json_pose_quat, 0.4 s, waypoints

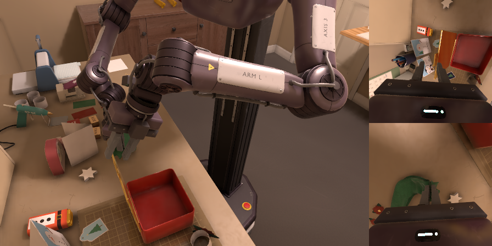R 415 -117 81, 0 0 -100, 86 51 0, 5. L 541 99 297, 46 -17 -87, -82 31 -49, 32. Base. Camera 748 505 747, -56 -53 -64, -70 71 2
{"right": {"position": [0.415, -0.117, 0.081], "rotation": [0.001, -0.497, -0.868, 0.001], "gripper": 0.005}, "left": {"position": [0.541, 0.099, 0.297], "rotation": [0.143, -0.550, 0.796, -0.208], "gripper": 0.032}, "base": [0.000, 0.000, 0.000]}

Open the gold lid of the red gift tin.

{"right": {"position": [0.413, -0.116, 0.081], "rotation": [0.000, -0.497, -0.868, 0.002], "gripper": 0.000}, "left": {"position": [0.540, 0.099, 0.297]}}
